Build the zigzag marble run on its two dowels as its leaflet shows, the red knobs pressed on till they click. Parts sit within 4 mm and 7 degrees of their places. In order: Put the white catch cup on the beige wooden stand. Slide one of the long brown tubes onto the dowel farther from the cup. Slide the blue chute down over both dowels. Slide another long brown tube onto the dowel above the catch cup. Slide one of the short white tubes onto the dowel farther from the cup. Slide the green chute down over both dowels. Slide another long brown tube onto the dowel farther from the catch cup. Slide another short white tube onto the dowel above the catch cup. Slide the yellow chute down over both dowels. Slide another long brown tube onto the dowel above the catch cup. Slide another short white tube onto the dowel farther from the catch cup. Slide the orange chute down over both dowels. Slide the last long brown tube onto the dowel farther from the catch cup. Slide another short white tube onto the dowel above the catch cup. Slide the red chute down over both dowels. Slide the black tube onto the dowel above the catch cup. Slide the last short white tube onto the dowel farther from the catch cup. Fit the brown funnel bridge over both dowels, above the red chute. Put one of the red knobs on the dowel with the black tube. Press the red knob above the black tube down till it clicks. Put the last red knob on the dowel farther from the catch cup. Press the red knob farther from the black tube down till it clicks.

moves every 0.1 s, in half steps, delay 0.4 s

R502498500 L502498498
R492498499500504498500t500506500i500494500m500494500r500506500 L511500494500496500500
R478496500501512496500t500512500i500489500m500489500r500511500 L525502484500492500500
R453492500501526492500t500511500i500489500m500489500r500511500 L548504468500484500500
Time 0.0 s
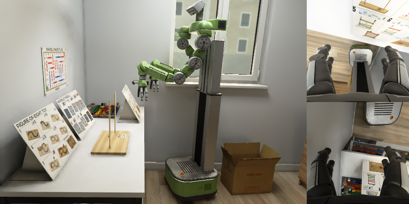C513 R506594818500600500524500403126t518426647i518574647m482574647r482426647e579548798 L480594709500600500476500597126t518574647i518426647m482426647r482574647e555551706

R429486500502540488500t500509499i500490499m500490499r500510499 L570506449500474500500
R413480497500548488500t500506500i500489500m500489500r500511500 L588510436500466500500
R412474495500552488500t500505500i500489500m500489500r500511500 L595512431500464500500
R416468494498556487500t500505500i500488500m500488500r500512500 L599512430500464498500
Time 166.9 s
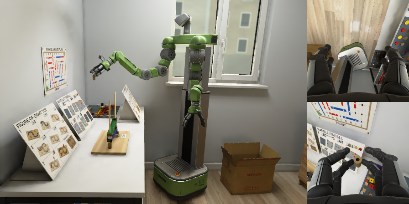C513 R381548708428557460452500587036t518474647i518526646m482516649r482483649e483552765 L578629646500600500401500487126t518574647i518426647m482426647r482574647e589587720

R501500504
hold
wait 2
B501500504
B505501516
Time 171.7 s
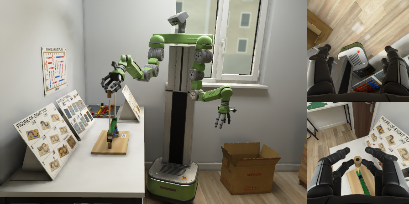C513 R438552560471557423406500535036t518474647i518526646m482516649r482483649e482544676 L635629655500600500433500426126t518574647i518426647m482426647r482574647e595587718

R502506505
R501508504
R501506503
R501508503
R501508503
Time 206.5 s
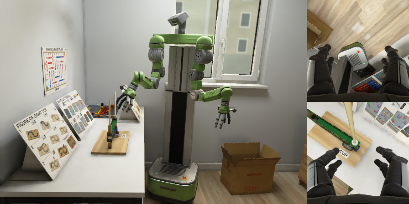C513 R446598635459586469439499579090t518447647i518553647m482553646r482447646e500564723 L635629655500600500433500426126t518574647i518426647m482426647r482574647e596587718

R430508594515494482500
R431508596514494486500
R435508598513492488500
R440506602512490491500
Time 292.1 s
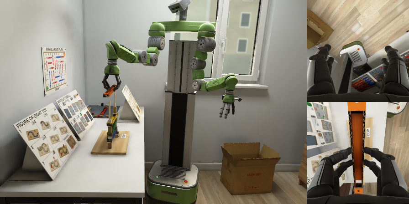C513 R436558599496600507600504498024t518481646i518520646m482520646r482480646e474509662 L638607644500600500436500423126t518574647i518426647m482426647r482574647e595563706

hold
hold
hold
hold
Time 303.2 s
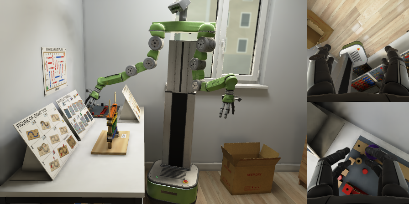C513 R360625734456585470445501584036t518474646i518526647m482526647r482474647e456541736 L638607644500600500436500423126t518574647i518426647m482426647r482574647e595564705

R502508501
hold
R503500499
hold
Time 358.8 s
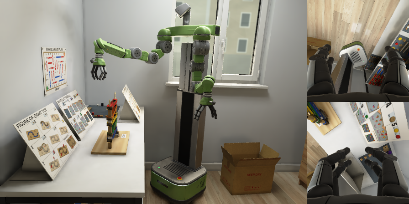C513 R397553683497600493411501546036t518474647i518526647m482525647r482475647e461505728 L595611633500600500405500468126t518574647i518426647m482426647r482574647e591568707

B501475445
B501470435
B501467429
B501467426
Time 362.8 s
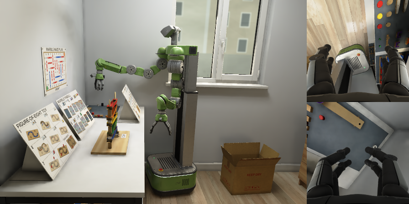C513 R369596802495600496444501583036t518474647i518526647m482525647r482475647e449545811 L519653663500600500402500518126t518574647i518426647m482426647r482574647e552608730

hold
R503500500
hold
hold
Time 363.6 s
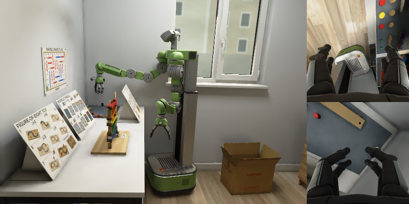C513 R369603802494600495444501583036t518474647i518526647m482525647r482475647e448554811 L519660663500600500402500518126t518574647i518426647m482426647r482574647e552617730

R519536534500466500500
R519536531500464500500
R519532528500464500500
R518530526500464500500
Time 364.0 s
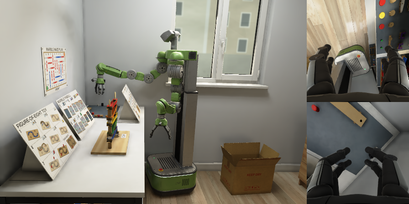C513 R371606805495600494435501576036t518474647i518526647m482525647r482475647e450557813 L519660663500600500402500518126t518574647i518426647m482426647r482574647e552617730

R517528525500464500500
R517526522502464499500
R515522519503464500500
R514518517503464500500
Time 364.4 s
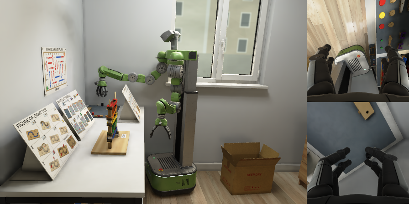C513 R374613811496600493418501557036t518474647i518526647m482525647r482475647e452565816 L519660663500600500402500518126t518574647i518426647m482426647r482574647e552617730

R514516517504464499500
R510514515504464499500
R508514514504464499500
R508512514503464500500
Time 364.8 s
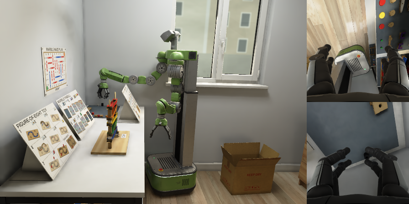C513 R377619816498600494406500533036t518474647i518526647m482525647r482475647e454570818 L519660663500600500402500518126t518574647i518426647m482426647r482574647e552617730

R507508512503466500500e500516503
R507506512504466499500e500514500
R503504510506464501500e497512500 Le499502498
R502504509506464501500e497510500 Le499496498
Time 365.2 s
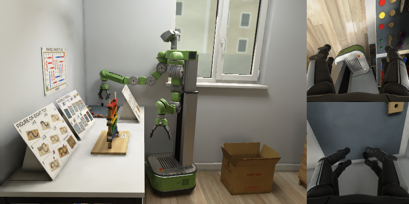C513 R379622819500600496400500507036t518474647i518526647m482525647r482475647e455573819 L519660663500600500402500518126t518574647i518426647m482426647r482574647e552617730

R501504507504464502500
R499500508504464502500
R496500508504464502500
R495498507504464502500
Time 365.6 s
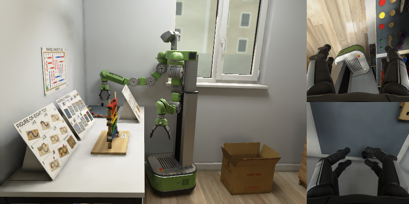C513 R380624822500600499402500481036t518474647i518526647m482525647r482475647e455576820 L519660663500600500402500518126t518574647i518426647m482426647r482574647e552618730

R495498507504466502500
R494496505504466502500
R492494506504466505500
R491494505504468505500
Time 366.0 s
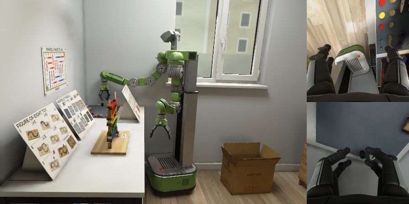C513 R379625824499600502410500455036t518474647i518526647m482525647r482475647e455578820 L519660663500600500402500518126t518574647i518426647m482426647r482574647e552618730

R494496505502476503500
R496496501501486502500
R500500500500492500500
hold
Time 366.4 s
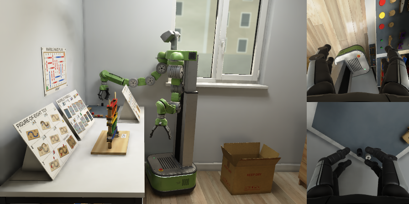C513 R377624825496600504424500434036t518474647i518526647m482525647r482475647e454578820 L519660663500600500402500518126t518574647i518426647m482426647r482574647e552618730

hold
R503506500
R502516499
R502530499501500502500
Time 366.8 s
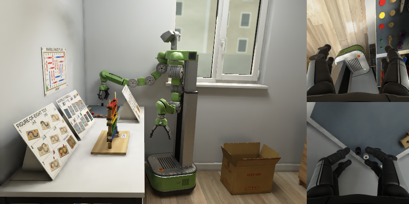C513 R375624825495600504432500427036t518474647i518526647m482525647r482475647e454578820 L519660663500600500402500518126t518574647i518426647m482426647r482574647e552618730

R499540498
R502544499
R502542499
R503534500
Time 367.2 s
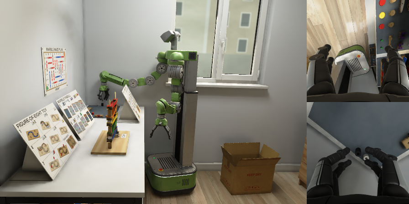C513 R375626825495600504432500427036t518474647i518526647m482525647r482475647e454579820 L519660663500600500402500518126t518574647i518426647m482426647r482574647e552618730

R503524500
R503514500
R502508499
hold
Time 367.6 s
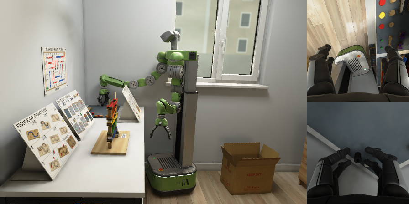C513 R375636825495600505432500427036t518474647i518526647m482525647r482475647e455583820 L519660663500600500402500518126t518574647i518426647m482426647r482574647e552618730

hold
hold
Rm500490501r500510501
hold
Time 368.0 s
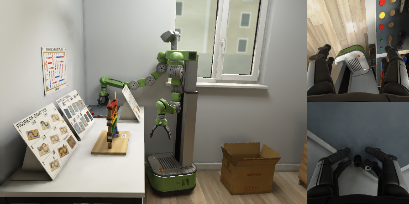C513 R375639825495600505432500427036t518474647i518526647m482525647r482475647e455584819 L519660663500600500402500518126t518574647i518426647m482426647r482574647e552618730

Rm500489500r500511500
Rm500492499r500508499
Rm500489497r500511497
Rm500488497r500512497
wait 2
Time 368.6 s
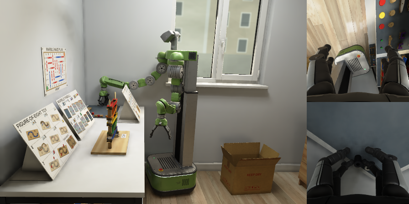C513 R375639825495600505432500427036t518474647i518526647m482518648r482482648e455584819 L519660663500600500402500518126t518574647i518426647m482426647r482574647e552618730

Rm500489496
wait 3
R501490502
R503474500
R503448498500502500500
R508424494
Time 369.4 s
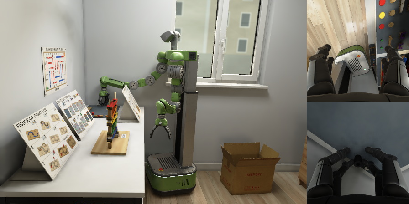C513 R375639825494600505432500427036t518474647i518526647m482516649r482483649e455584819 L519660663500600500402500518126t518574647i518426647m482426647r482574647e552618730

R514402486500504500500
R521390478500506497500e497458487
R527386463500508497500e499446483 Le500500500
R530390448499510498500e511424476 Le499504498
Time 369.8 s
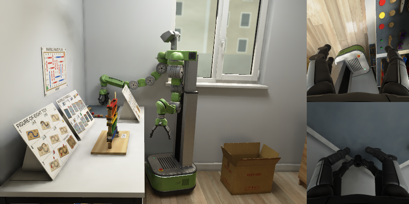C513 R375634825495600505431500427036t518474647i518526647m482516649r482483649e455583819 L519660663500600500402500518126t518574647i518426647m482426647r482574647e552618730

R537406430499514498500
R542420414500516497500
R543442400500518497500
R540458389499518498500
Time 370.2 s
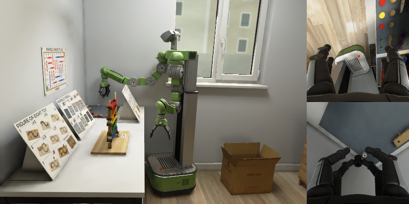C513 R379612820494600505428500430036t518474647i518526647m482516649r482483649e455574817 L519660663500600500402500518126t518574647i518426647m482426647r482574647e552617730

R537476382499518498500e525448447 Le499502498
R533484377499518498500e517458444 Le499504498
R531490374499516498500e507478441
R529494375499514498500e500486439
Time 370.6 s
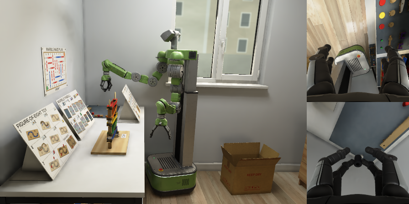C513 R387595803495600506421500439036t518474647i518526647m482516648r482483649e461561809 L519660663500600500402500518126t518574647i518426647m482426647r482574647e552618730

R526492378500512500500e499490437
R526488378498512501500e495484435
R526484378498510501500e497478434
R526480381498508501500e494476434
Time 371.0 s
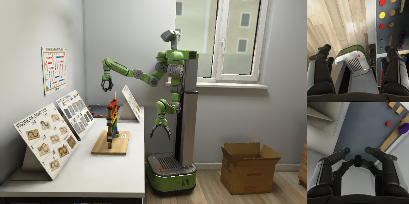C513 R394592778496600507414500449036t518474647i518526647m482516648r482483649e465554797 L519661663500600500402500518126t518574647i518426647m482426647r482574647e551618730

R527478385498508501500e494470434
R525474396498508501500e497464438 Le499502498
R520478426
R513484455497502500500
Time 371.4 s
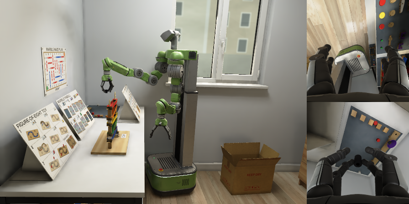C513 R399590752497600507410501457036t518474647i518526647m482516648r482483649e465550784 L519660663500600500402500518126t518574647i518426647m482426647r482574647e551618730

R507492479
R503496495
R503498500498500501500
hold
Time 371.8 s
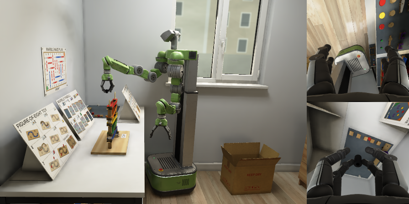C513 R404585730497600508408501462036t518474647i518526647m482516648r482483649e464542771 L519661663500600500402500518126t518574647i518426647m482426647r482574647e551619730

hold
hold
B500503500
B502510500
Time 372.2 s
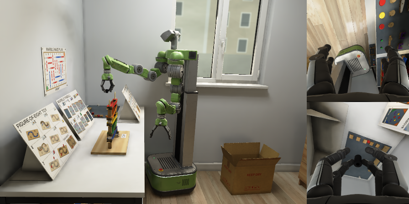C513 R404584727498600507407501462036t518474647i518526647m482516648r482483649e464541769 L519660663500600500402500518126t518574647i518426647m482426647r482574647e551619730

B504519500
B507530500
B508539500
B510547500
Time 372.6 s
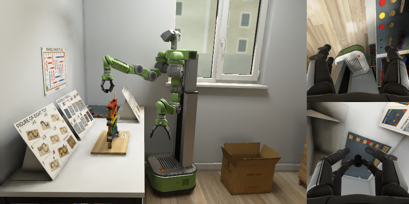C513 R404584726498600507407500462036t518474647i518526647m482516648r482483649e464541769 L519660662500600500402500518126t518574647i518426647m482426647r482574647e552619729

B511553500
B512558500
B512560500
B513561500
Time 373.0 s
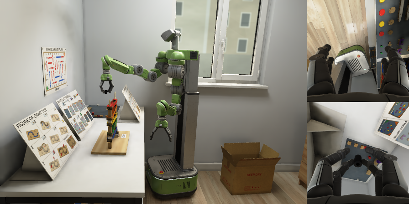C513 R405584713498600506407500462036t518474647i518526647m482516648r482483649e465541757 L520660649500600500402500518126t518574647i518426647m482426647r482574647e552619718

B513559500
B512556500
B510551500
B509545500
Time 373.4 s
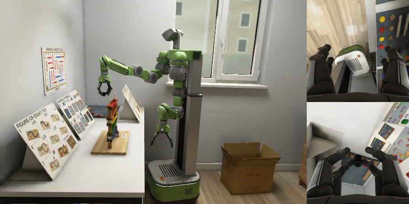C513 R406584687497600507407500462036t518474647i518526647m482516648r482483649e466541733 L521660623500600500402500518126t518574647i518426647m482426647r482574647e553619693

B508536500
B506527500
B503516500
B501507500
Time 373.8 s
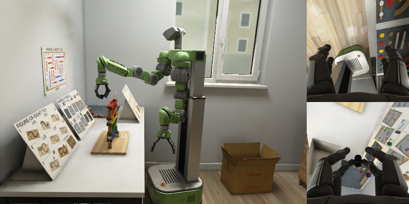C513 R406584663498600507407500462036t518474647i518526647m482516648r482483649e466541709 L521661599500600500402500518126t518574647i518426647m482426647r482574647e554619669

hold
hold
hold
hold
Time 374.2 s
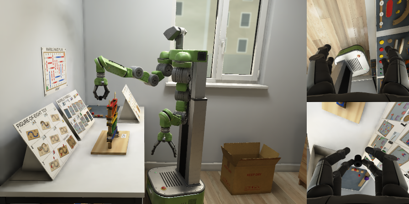C513 R407584653498600507407500462036t518474647i518526647m482516648r482483649e467541697 L522661589500600500402500518126t518574647i518426647m482426647r482574647e554618657

hold
hold
hold
hold
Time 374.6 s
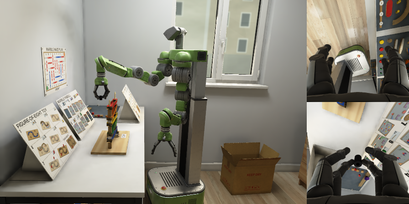C513 R407584654498600507407500462036t518474647i518526647m482516648r482483649e467541696 L522660590500600500402500518126t518574647i518426647m482426647r482574647e554619657

hold
R504498502
R513490494500496500500
R527478486500492500500e511496491
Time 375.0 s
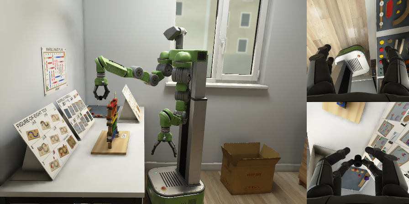C513 R407584653497600507407500462036t518474647i518526647m482516648r482483649e467541696 L522661589500600500402500518126t518574647i518426647m482426647r482574647e554619656

R545462473500484500500e520490484
R561452457500480500500
R570444443500478500500
R571444434500480500500e533456464
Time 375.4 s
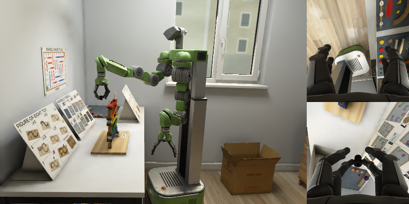C513 R408583652498600507408500460036t518474647i518526647m482516648r482483649e467540696 L522661589500600500402500518126t518574647i518426647m482426647r482574647e554619656

R568444431500482500500e529458459
R567448430500484500500e528456458 Le500498500
R565452431499486498500e528454458 Le500502500
R560456437499488498500
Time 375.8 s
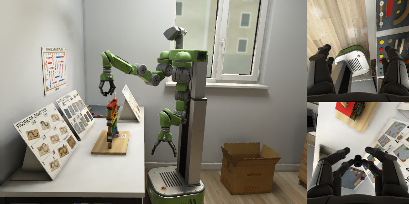C513 R421573642496600506415500448036t518474647i518526647m482516648r482483649e474536692 L522660589500600500402500518126t518574647i518426647m482426647r482574647e554619656

R545466454498492501500
R529478472498494501500
R516488488
R508492497
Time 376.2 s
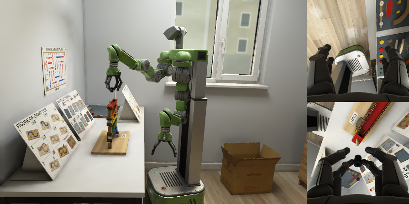C513 R434563627496600506421500438036t518474647i518526647m482516648r482483649e480526683 L522661589500600500402500518126t518574647i518426647m482426647r482574647e554618657

hold
hold
hold
hold
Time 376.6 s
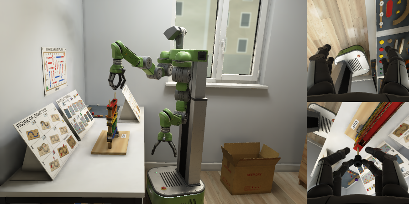C513 R440559621495600506423500436036t518474647i518526647m482516648r482483649e483520678 L522661589500600500402500518126t518574647i518426647m482426647r482574647e554618657

hold
R502500506
R501500507
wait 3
R504500502
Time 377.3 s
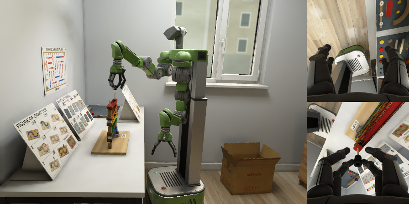C513 R440559620495600505423500436036t518474647i518526647m482516648r482483649e483520678 L522661589500600500402500518126t518574647i518426647m482426647r482574647e554618657

R504504502
R504508502
R501508502
R501508502500498500500
R502510503
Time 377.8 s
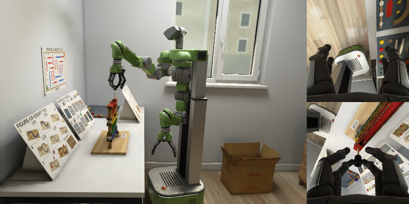C513 R440559621495600505423500436036t518474647i518526647m482516648r482483649e483521679 L522661589500600500402500518126t518574647i518426647m482426647r482574647e554618657

R502512503
R502510503
R502508503
R504508505
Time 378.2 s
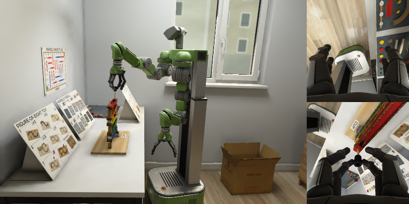C513 R440561620495600505424500435036t518474647i518526647m482516648r482483649e483522678 L522660589500600500402500518126t518574647i518426647m482426647r482574647e554618656

R502508503
R502502503
hold
hold
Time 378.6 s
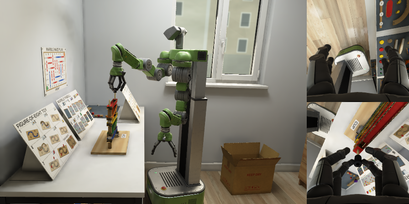C513 R440563620495600505424500435036t518474647i518526647m482516648r482483649e483525678 L522660589500600500402500518126t518574647i518426647m482426647r482574647e554618657

hold
R501512504
R501526504
R501538504500502500500
R502540503
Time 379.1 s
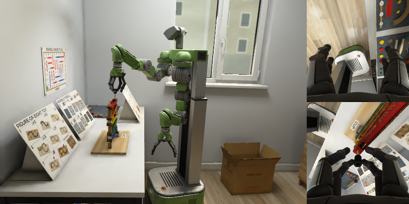C513 R440564620495600505424500435036t518474647i518526647m482516648r482483649e483526678 L522661589500600500402500518126t518574647i518426647m482426647r482574647e554618657

R501530504e499538498
R502516503e499526498
Re499512498
R502500503
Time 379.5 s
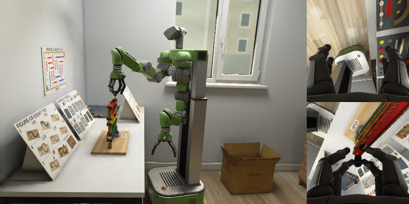C513 R440569620495600505424500435036t518474647i518526647m482516648r482483649e483530679 L522661589500600500402500518126t518574647i518426647m482426647r482574647e554618656

hold
hold
Rm500509500r500493500
Rm500511500r500489500
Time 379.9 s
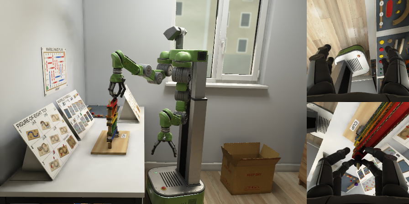C513 R440574620495600505423500436036t518474647i518526647m482516648r482483649e483535678 L522660589500600500402500518126t518574647i518426647m482426647r482574647e554619656

Rm500510499
Rm500508499r500492499
Rm500502499r500498499
Rr500501499
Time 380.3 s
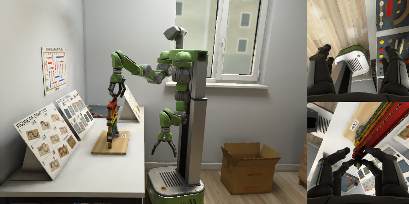C513 R440574620495600506423500436036t518474647i518526647m482517648r482483649e483535678 L522661589500600500402500518126t518574647i518426647m482426647r482574647e554619656

Rm500498500r500502499
Rr500501499
Rm500499499
hold
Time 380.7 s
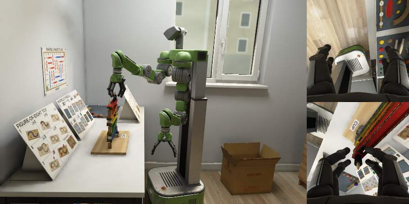C513 R440574620495600506423500436036t518474647i518526647m482527647r482474647e483535678 L522661589500600500402500518126t518574647i518426647m482426647r482574647e554619656

hold
R502490503
R501480504
R497464510498500501500
R491452517497502500500
R474452535493504495500
R453460557491506492500
R435478576491508492500
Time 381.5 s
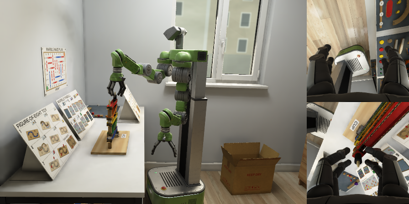C513 R440571620495600506423500436036t518474647i518526647m482526646r482474647e483534678 L522661589500600500402500518126t518574647i518426647m482426647r482574647e554619656

R426494586491510495500
R422510589493510495500
R425520589495510497500e454526549
R431532590498512497500e459538548
